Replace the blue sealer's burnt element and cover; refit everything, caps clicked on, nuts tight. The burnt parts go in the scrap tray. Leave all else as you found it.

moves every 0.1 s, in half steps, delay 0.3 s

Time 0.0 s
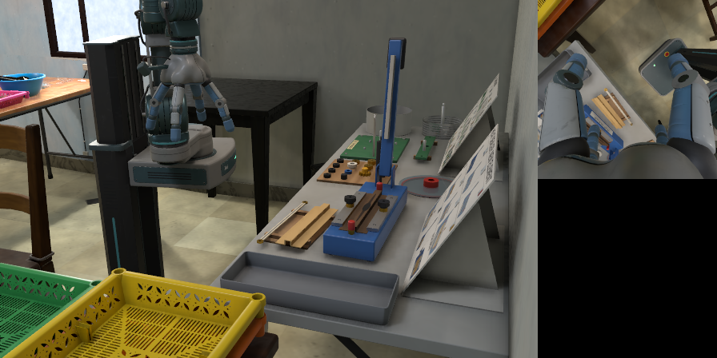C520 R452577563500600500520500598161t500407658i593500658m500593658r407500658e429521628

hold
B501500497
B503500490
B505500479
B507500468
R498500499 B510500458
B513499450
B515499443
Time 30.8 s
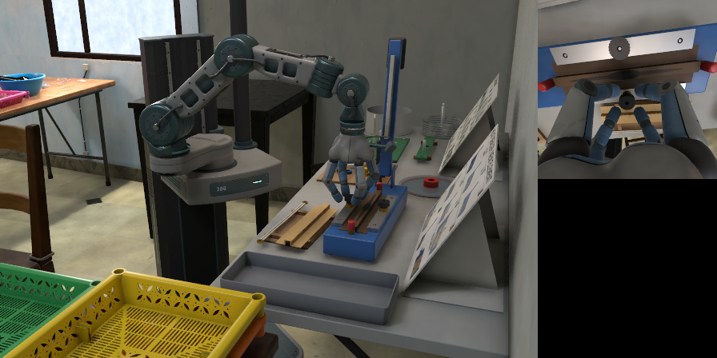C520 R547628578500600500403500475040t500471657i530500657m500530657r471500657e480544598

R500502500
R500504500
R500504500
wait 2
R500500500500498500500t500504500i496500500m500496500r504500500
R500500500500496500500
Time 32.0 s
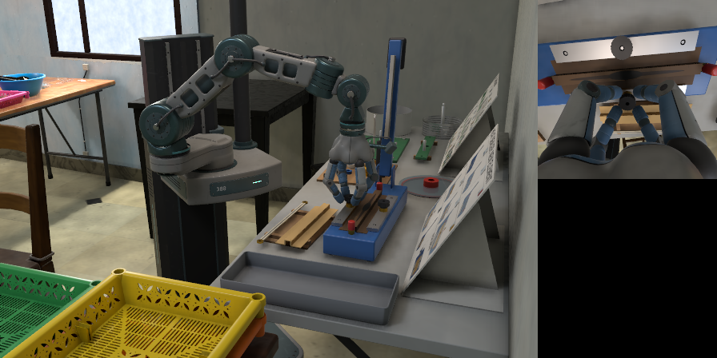C520 R547629578500600500405500470030t500476657i525500657m500525657r475500657e480544598

R500500500500448500500t500499500i496500500m500501500r505500500e496506503
R500500500500422500500t500503499i499500500m500498499r501500500
R500500500500400500500t500512494i487500493m500484492r514500492
R501500498500390500500t500520489i473500483m500471483r527500483
R498500499501388498500t500525485i465500476m500463476r535500476
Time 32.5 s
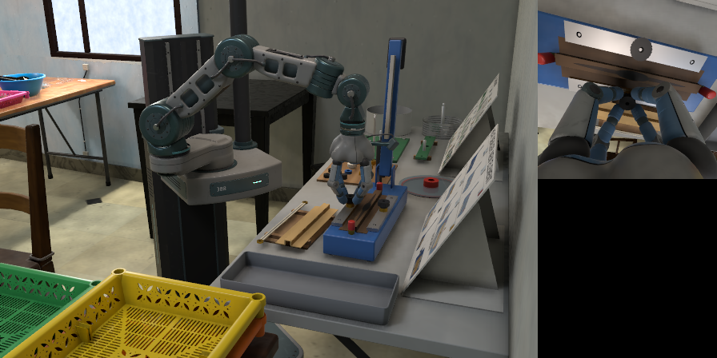C520 R547628579500600500426500432026t500478658i522500658m500523658r478500658e480544598

R501498498501388498500i466500478e498502499
R501498498500386500500t500523487i467500478m500465477r534500478
R501498498500386500500
R501498498500388500500
R501498498500388500500
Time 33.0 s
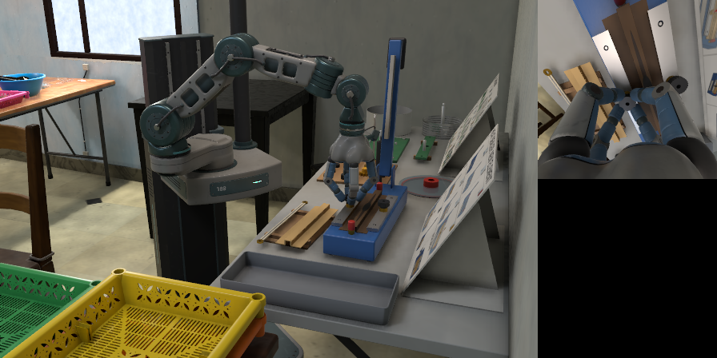C520 R547629579500600500520500402021t500481657i520500656m500520657r480500657e480543598

R501498498500388500500e500502500
R501498498500386500500
R501498498500386500500
R501498498500388500500
R500498500500388500500
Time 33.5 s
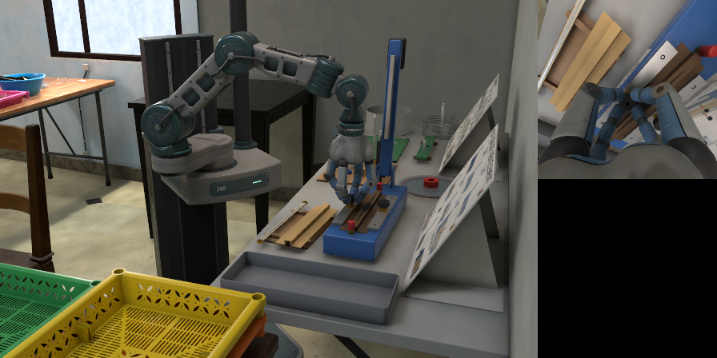C520 R546629579500600500595500468021t500481657i520500656m500520657r480500656e480542598

R502498501500388500500e499504502
R502498501500386500500
R500498500500386500500
R500498500500388500500
R500498500500388500500
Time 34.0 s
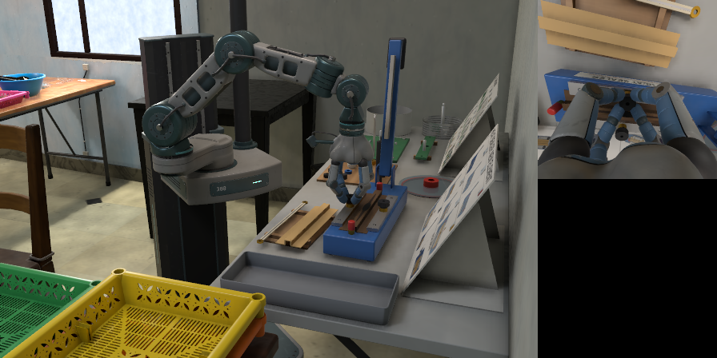C520 R547628578500600500575500566021t500481657i520500656m500520657r480500657e480542597

R500498500500386500500e500498500
R500498500500386500500
R499496502500388500500
R500496500500388500500e499500502
R500496500500394500500
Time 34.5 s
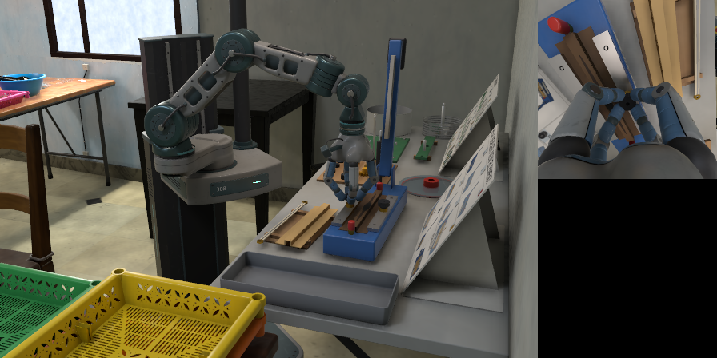C520 R547628578500600500481499598021t500481657i520500656m500520657r480500656e481541597

R500496500500434500500
R500500500500476500500
R500500500
hold
R500498500
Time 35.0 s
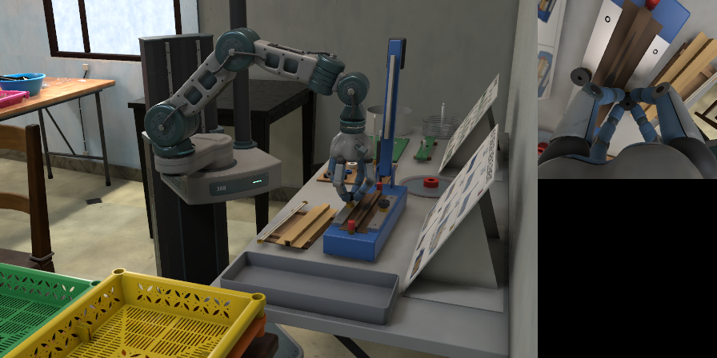C520 R547627578499600500421499562021t500481657i520500656m500520657r480500657e481540597

R500492500
R499484502500502500500
R499474517500516500500
R497466534500534500500
R496476551500564500500
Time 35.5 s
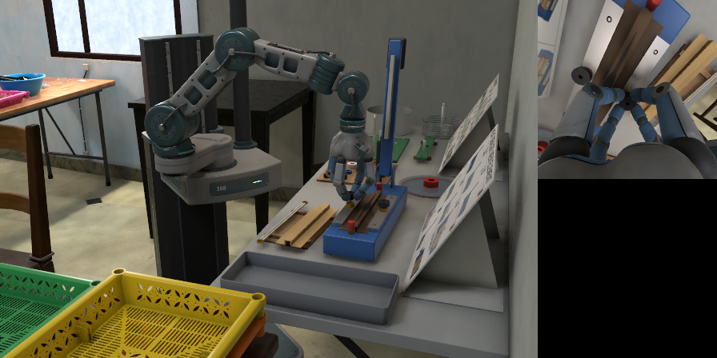C520 R547626579500600500422500562021t500481657i520500656m500520657r480500656e480540597

R495492562500594500500e487492527
R495500566500608500500e488498530
R495502566500612500500e491498529
R494504564500614500500i467501478m500465476r533501478e494498528
R495506562502614501500e493500525
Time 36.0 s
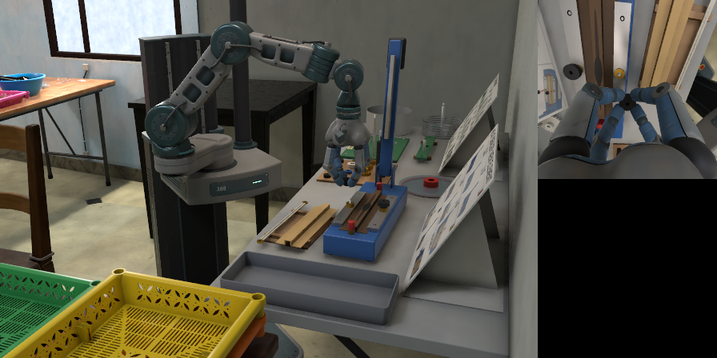C520 R546621592500600500476500597021t500481657i520500656m500520657r480500656e477537603

R494506564502614501500e498498523
R494508564502612501500e502492519
R495512562502612501500e505486513
R495514562500614500500e509484513
R495516562500614500500e514486513
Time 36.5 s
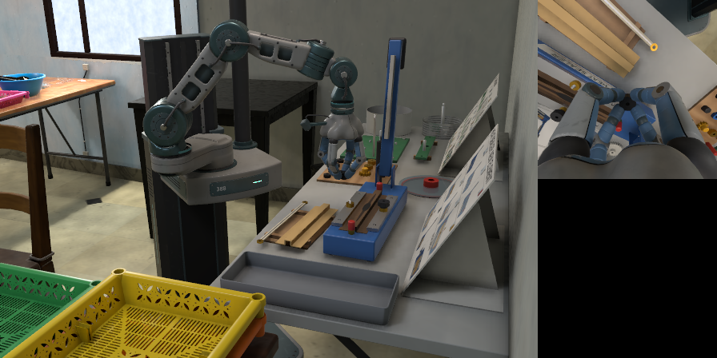C520 R544623609500600500572500570021t500481657i520500656m500520657r480500656e475535610

R496518560502614501500e512492512
R495524557502614501500e514496513
R494530555500612500500e517496515
R496538551500612500500i467501478r533501479e522500515
R497546545501610498500e524506516
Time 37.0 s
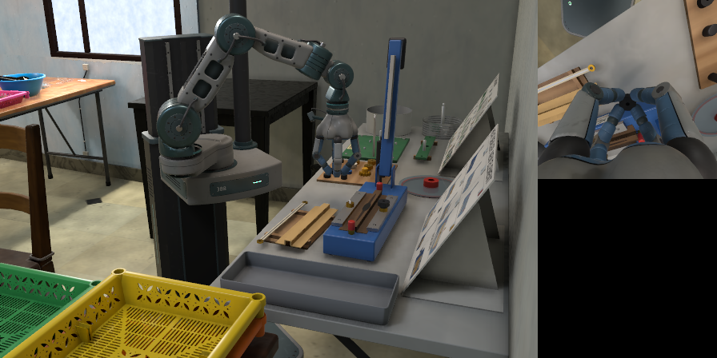C520 R543628625500600500596500473021t500481657i520500656m500520657r480500656e478532614

R495560533503592499500
R498568523502566501500i467501478r533501479
R499560511500536500500i467501478r533501479e533514509
R500546504i467501478r533501479
R500524500501502498500i467501478r533501479
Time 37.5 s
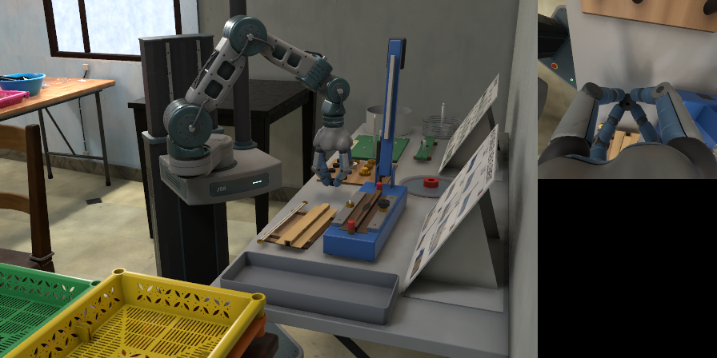C520 R542642636499600500541500409021t500481657i520500656m500520657r480500656e485536619

Ri467501478r533501479
Ri467501478r533501479
R500500500i467501478m500464476r533501479
Rt500517491i474501485m500472483r525501485
Rt500506498i491500496m500490496r509500496
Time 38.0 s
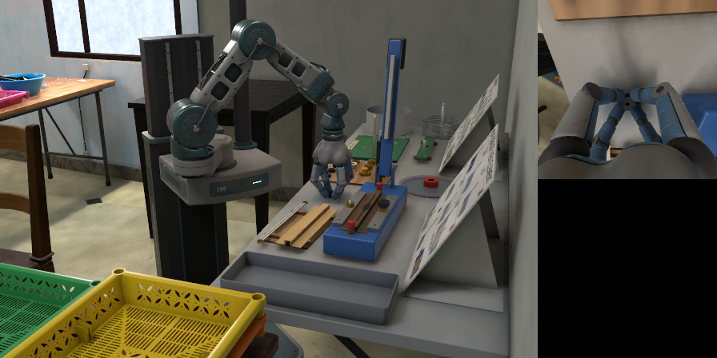C520 R542648637500600500535500407021t500481657i520500656m500520657r480500656e489537619

Rt500499500i501500500m500501500r499500500
Rt500497500i503500500m500503500r497500500
Rt500495500i505500500m500505500r495500500
Rt500492500i508500500m500507500r492500500
hold
Ri504500500r496500500
R500496500
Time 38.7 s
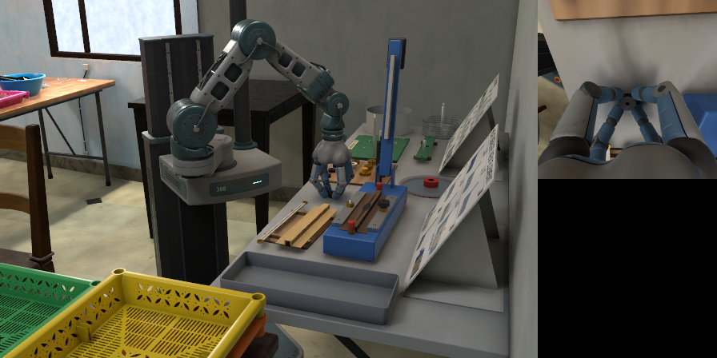C520 R542648637500600500536500407030t500476657i524500657m500525657r476500657e489537619

R500480500500504500500
R499460497500510500500i500500501
R498436486500524500500
R497420470500540500500
R492422446500552500500
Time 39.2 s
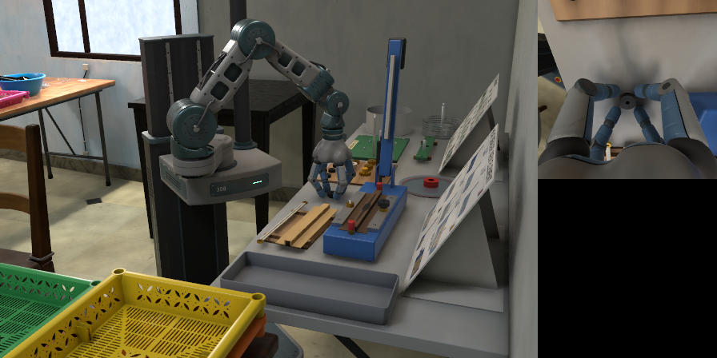C520 R542645636500600500534500406040t500471657i529500657m500529658r471500657e487535619

R488434422499558502500
R490450405499560502500
R495462398500560500500
R505470396500558500500
R515476397499558502500
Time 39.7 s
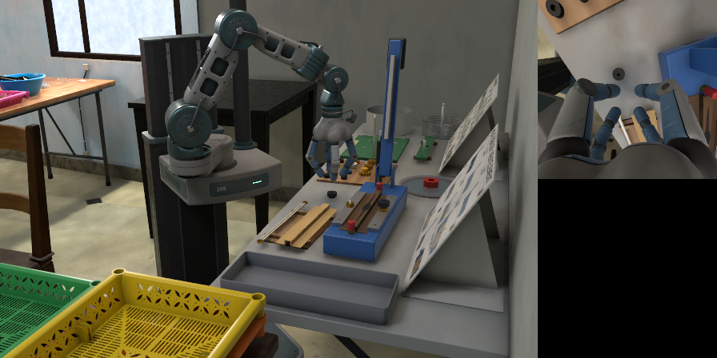C520 R540626623500600500492500400040t500471657i529500658m500529658r471500657e475529611

R528484398499558502500
R540488402500558500500
R555492407500558500500e546530464
R565496413498558499500
R571498419497558501500
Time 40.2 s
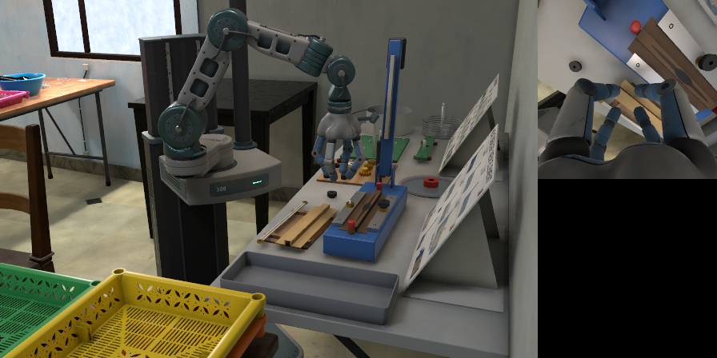C520 R544620595500600500441500419040t500471657i529500658m500530658r471500657e478530602

R574502427498556499500
R562518443498550499500
R545534461498540499500
R524546482498526499500
R509550495499514497500
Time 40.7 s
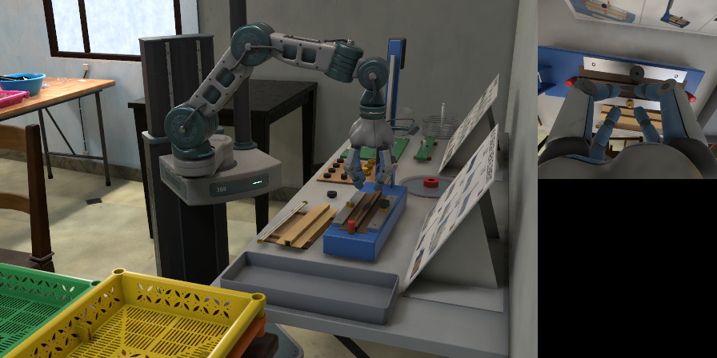C520 R562619574499600501408500460040t500471657i529500658m500530658r471500657e495540592

R500532500499506497500
hold
R499500502
hold
Rt500504501i494500500m500495500r504500501
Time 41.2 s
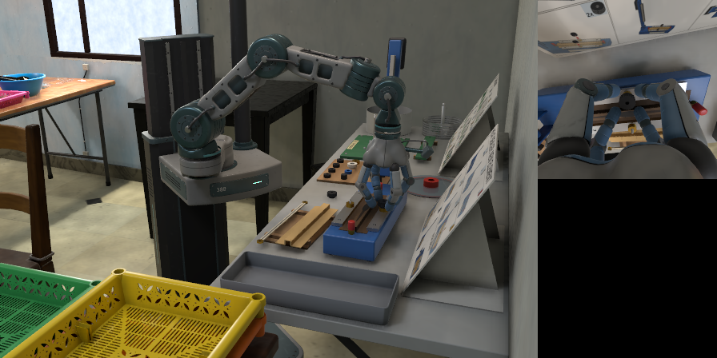C520 R566629570500600500403500478040t500471657i529500658m500530658r471500657e500544590

R500500500500498500500
R500500500500496500500t500505500i494500500m500495500r504500500
R500500500500494500500t500506500i494500500m500495500r506500500
R500500500500490500500t500506500i494500500m500495500r506500500
R500500500500482500500t500506500i494500500m500495500r505500500
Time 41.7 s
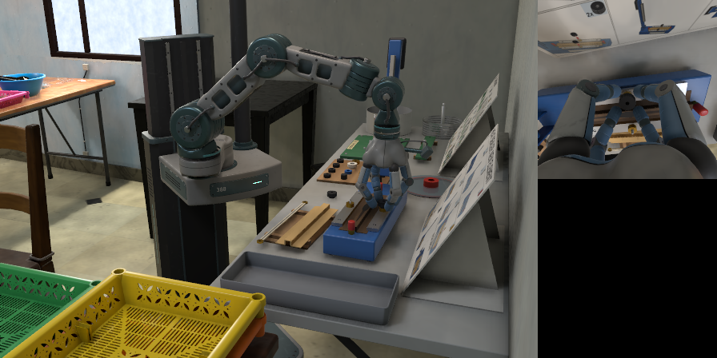C520 R566629570500600500403500476033t500474658i525500658m500526658r474500658e499544590

R499500502500476500500t500502499i498500499m500499499r501500499
R499500502500476500500t500510495i484500492m500486493r514500493
R499502502500474500500t500519489i471500482m500472484r527500484
R500500500500444500500t500525485i463500474m500464476r535500476e498506499
R500498500500408500500i464500475m500465477r534500477
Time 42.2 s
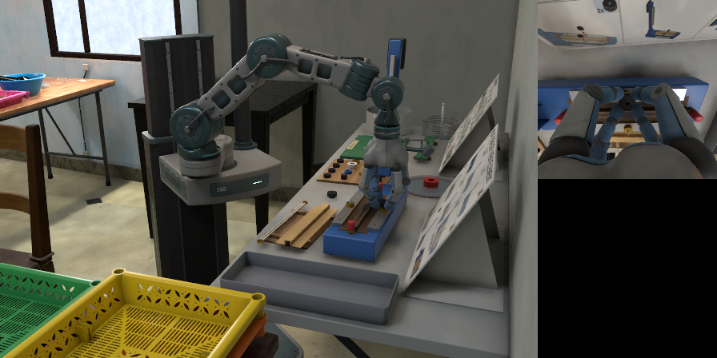C520 R566629570500600500407500462025t500479658i521500659m500522658r478500658e499543591

R500498500500390500500t500523486r534500478
R500498500500386500500
R500498500500386500500e498506499
R500498500500388500500
R500498500500388500500
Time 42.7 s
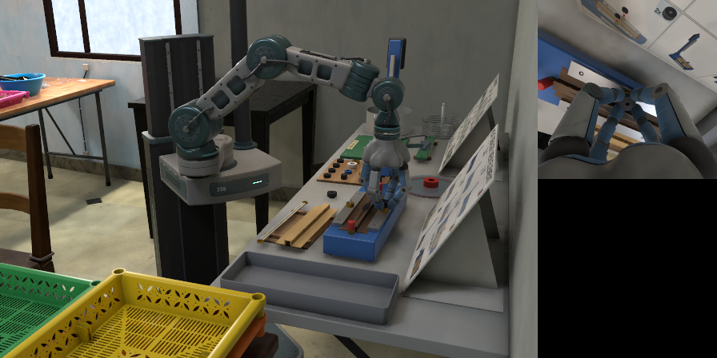C520 R566629570500600500454500411021t500481657i519500657m500520657r480500657e499544591

R500498500500388500500
R500498500502386501500e496508498
R500498500502386501500
R500498500500388500500
R500498500500388500500
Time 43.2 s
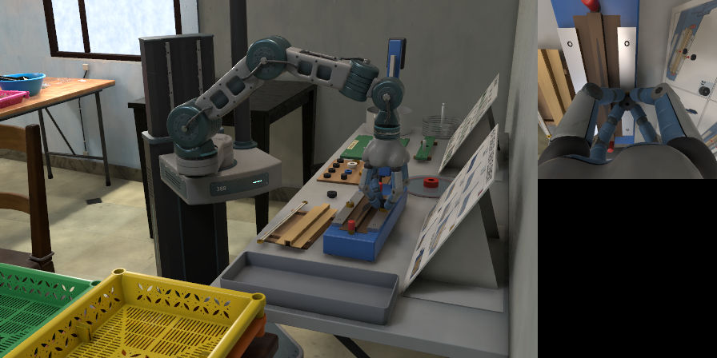C520 R566629570500600500554500416021t500481657i519500657m500520657r480500657e499545590

R500498500500386500500
R500498500500386500500
R500498500500388500500e503506499
R502498501500388500500
R502498501500386500500
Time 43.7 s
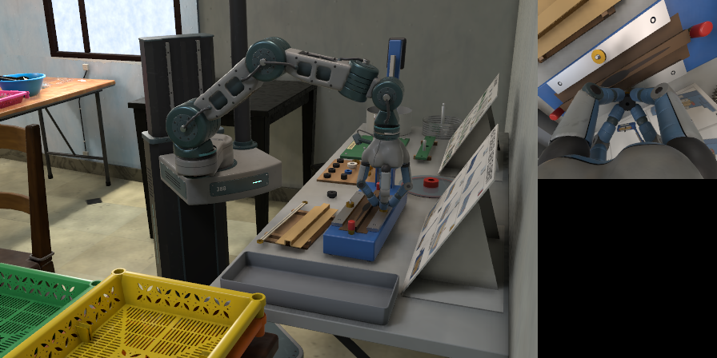C520 R566629570500600500600500504021t500481657i519500657m500520657r480500657e499545590

R502498501500386500500
R502498501498388499500e501502503
R502498501498388499500
R502498501500386500500
R502498501500386500500e497506501
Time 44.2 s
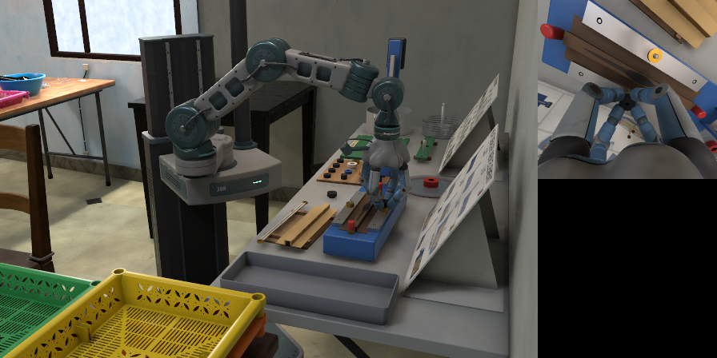C520 R566629570500600501547500588021t500481657i519500657m500520657r480500657e499546590

R499498502501386498500
R499498502501394498500
R499498502500434500500
R499498502498476499500
hold
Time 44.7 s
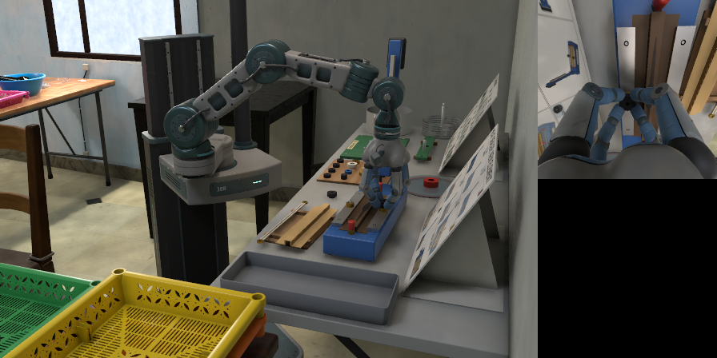C520 R566629570500600501448500585021t500481657i519500657m500520657r480500657e499547590

hold
R499498502500504500500t500517491i472500483m500473484r526500485
R500498500500510500500t500506498i490500496m500490496r509500496
R500498500500528500500t500499500i501500500m500501500r499500500
R500498500500550500500t500497500i503500500m500503500r497500500
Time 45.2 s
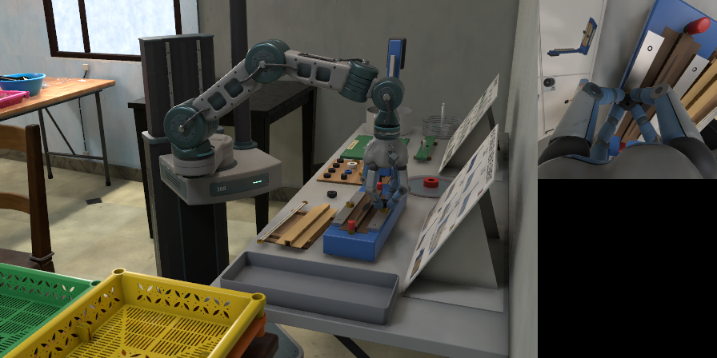C520 R566629570500600500432500573021t500481657i519500657m500520657r480500657e498547590

R500498500500578500500t500495499i505500499m500505499r495500499
R500500500500600500500t500492500i509500499m500508500r492500500e503504499
R500500500500610500500i509500499m500507500r494500500
R500500500500614500500i505500500m500504501
R500500500500614500500i501500500m500501500
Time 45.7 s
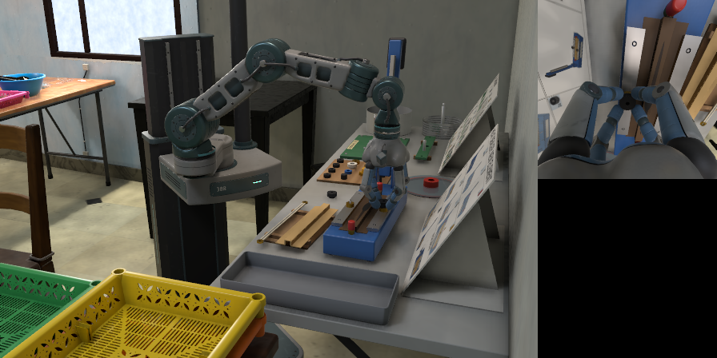C520 R566629570500600500471500596030t500476657i524500658m500525657r476500657e499546590

R500502500502612501500e502502496
R500500500502612501500
R498500499500614500500
R500500500500614500500
R500500500500612500500e503504499
